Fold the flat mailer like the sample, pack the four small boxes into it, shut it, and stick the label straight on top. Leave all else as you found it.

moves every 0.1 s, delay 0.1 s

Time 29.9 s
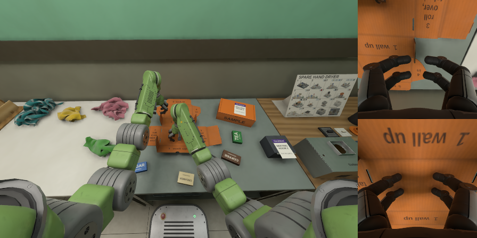C549 R504671360500600501400500498061t518462640i518539640m482539640r482461640e535619290 L469648400500600507400500498024t518520630i518480631m482480631r482520631e462595321 E500550

L501531508
L501528502
Ri500502502 L501524500
Rm500502501 L501520500
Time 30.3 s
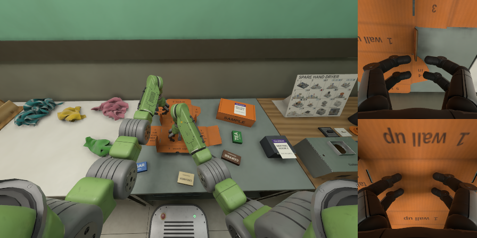C549 R504671360500600501400500498061t518462640i518539640m482539640r482461640e535619290 L470660404500600508400500498024t518520630i518480631m482480631r482520631e462599322 E500550

L500511500
hold
hold
hold
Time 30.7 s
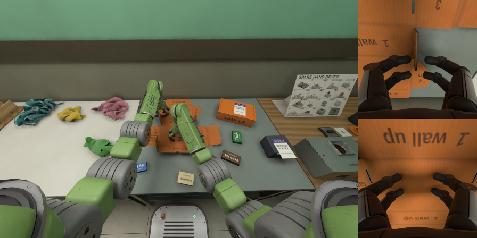C549 R504671360500600501400500498061t518462640i518539640m482539640r482461640e535619290 L470664404500600509400500498024t518520630i518480631m482480631r482520631e462600322 E500550

Lt500495500i500505500m500505500r500495500
Ri500502501m500502500
Li500505500m500505500r500495500
Lt500497500i500505500m500505500r500495500
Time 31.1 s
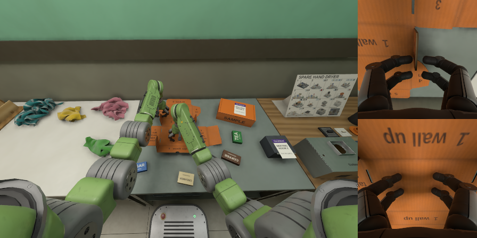C549 R504671360500600501400500498061t518462640i518539640m482539640r482461640e535619290 L470664404500600509400500498016t518516630i518484631m482484631r482516631e462600322 E500550

Rt499497501r500501501 Li500505500m500505500r500495500
Lt500497500i500505500m500505500r500495500
Lt500497500i500506500m500505500r500495500
Rt500498501 Lt500496500i500506500m500505500r500495500
